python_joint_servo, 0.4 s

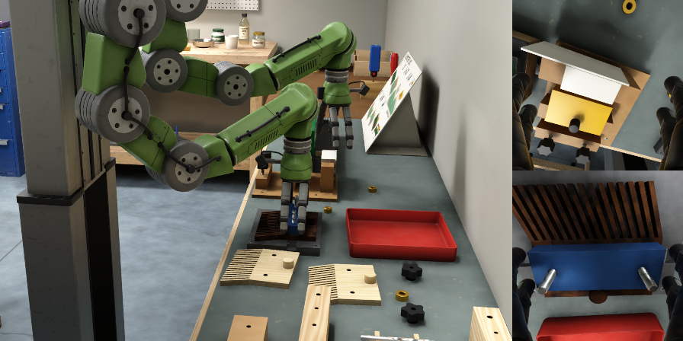R joints -44 -10 44 76 124 143 78, 366 78 52, 0 0 -100, 0 100 0, 126, tips 18 -78 144, 18 78 144, -18 78 144, -18 -77 145. L joints 30 -15 78 51 61 -150 140, 443 407 144, 0 0 -100, 32 -95 0, 126, tips 18 74 147, 18 -74 147, -18 -74 147, -18 74 147. Torso joints 789. Base. Camera 444 -1295 620, -11 94 -32, 99 12 1
right.servo_j([-0.765, -0.168, 0.765, 1.331, 2.165, 2.493, 1.353])
right.gripper.move(0.126)
right.move_thumb(0.018, -0.078, 0.144)
right.move_index(0.018, 0.078, 0.144)
right.move_middle(-0.018, 0.078, 0.144)
right.move_ring(-0.018, -0.077, 0.145)
left.servo_j([0.522, -0.264, 1.353, 0.895, 1.073, -2.612, 2.450])
left.gripper.move(0.126)
left.move_thumb(0.018, 0.074, 0.147)
left.move_index(0.018, -0.074, 0.147)
left.move_middle(-0.018, -0.074, 0.147)
left.move_ring(-0.018, 0.074, 0.147)
torso.move(0.789)
base.move(0.000, 0.000, 0.000)

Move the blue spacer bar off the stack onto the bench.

right.gripper.move(0.113)
right.move_thumb(0.018, -0.069, 0.147)
right.move_index(0.018, 0.060, 0.149)
right.move_middle(-0.018, 0.061, 0.149)
right.move_ring(-0.018, -0.060, 0.149)
